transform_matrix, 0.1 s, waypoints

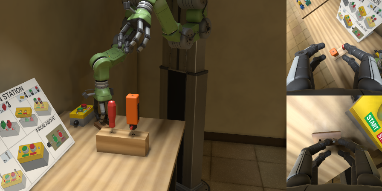R 511 51 35, -1 0 -100, -25 -97 0, 18, tips 18 -17 147, 18 17 146, -18 17 147, -18 -17 147. L 556 289 392, 62 16 -77, -1 -98 -21, 48, tips 19 32 147, 18 -32 147, -18 -32 146, -18 32 147. Base. Camera 1309 1132 579, -66 -68 -31, -72 70 0
right matrix: 0.969 -0.246 -0.005 0.511 -0.246 -0.969 0.001 0.051 -0.005 0.000 -1.000 0.035; gripper: 0.018; thumb: 0.018 -0.017 0.147; index: 0.018 0.017 0.146; middle: -0.018 0.017 0.147; ring: -0.018 -0.017 0.147
left matrix: 0.783 -0.012 0.622 0.556 -0.142 -0.977 0.160 0.289 0.605 -0.214 -0.767 0.392; gripper: 0.048; thumb: 0.019 0.032 0.147; index: 0.018 -0.032 0.147; middle: -0.018 -0.032 0.146; ring: -0.018 0.032 0.147
base: 0.000 0.000 0.000

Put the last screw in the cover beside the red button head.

right matrix: 0.968 -0.249 -0.006 0.512 -0.249 -0.968 -0.001 0.051 -0.006 0.002 -1.000 0.035; gripper: 0.013; thumb: 0.018 -0.013 0.147; index: 0.018 0.014 0.146; middle: -0.018 0.013 0.147; ring: -0.018 -0.013 0.147
left matrix: 0.782 -0.014 0.623 0.557 -0.144 -0.977 0.159 0.289 0.606 -0.214 -0.766 0.391; thumb: 0.019 0.032 0.146; index: 0.018 -0.032 0.146; ring: -0.018 0.032 0.146
base: 0.000 0.000 0.001
